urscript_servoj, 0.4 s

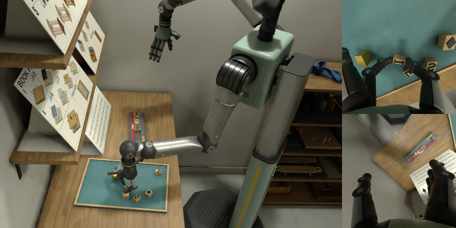R joints 128 3 -119 84 -68 40 79, 545 1 426, 0 0 -100, 0 100 0, 126, tips 0 -75 145, 23 74 147, 0 74 147, -23 74 147. L joints 4 -1 53 99 -7 -100 -58, 348 537 35, 5 -1 -100, -98 20 -5, 26, tips 0 23 145, 23 -102 129, 0 -21 147, -23 -103 129. Torso joints 840. Base. Camera -262 1307 1205, 38 -70 -61, -84 -54 9
servoj([2.2376, 0.0591, -2.0698, 1.4739, -1.1914, 0.7035, 1.3814]) # right
rq_move(0) # right
set_thumb([0.000, -0.075, 0.145]) # right
set_index([0.023, 0.074, 0.147]) # right
set_middle([0.000, 0.074, 0.147]) # right
set_ring([-0.023, 0.074, 0.147]) # right
servoj([0.0762, -0.0110, 0.9319, 1.7305, -0.1204, -1.7497, -1.0194]) # left
rq_move(203) # left
set_thumb([0.000, 0.023, 0.145]) # left
set_index([0.023, -0.102, 0.129]) # left
set_middle([0.000, -0.021, 0.147]) # left
set_ring([-0.023, -0.103, 0.129]) # left
set_torso([0.840])
set_base([0.000, 0.000, 0.0000])

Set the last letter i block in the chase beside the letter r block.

servoj([0.0834, -0.0103, 0.9333, 1.7706, -0.1211, -1.7945, -1.0208]) # left
rq_move(238) # left
set_thumb([0.000, 0.011, 0.141]) # left
set_index([0.023, -0.093, 0.137]) # left
set_middle([0.000, -0.003, 0.140]) # left
set_ring([-0.023, -0.093, 0.138]) # left
